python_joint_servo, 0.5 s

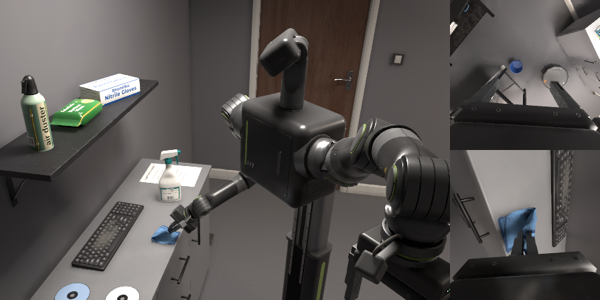R joints -32 12 104 -30 -47 -21, 260 -434 848, 43 -54 -73, 45 -57 69, 5. L joints -52 146 24 -17 103 139, 470 643 1478, 0 0 -100, 0 -100 0, 110. Torso joints 905. Camera 872 831 1920, -51 -73 -45, -82 57 2
right.servo_j([-0.563, 0.201, 1.807, -0.521, -0.823, -0.373])
right.gripper.move(0.005)
left.servo_j([-0.899, 2.555, 0.415, -0.294, 1.804, 2.419])
left.gripper.move(0.110)
torso.move(0.905)

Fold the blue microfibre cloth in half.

right.servo_j([-0.568, 0.146, 1.728, -0.621, -0.747, -0.317])
right.gripper.move(0.013)
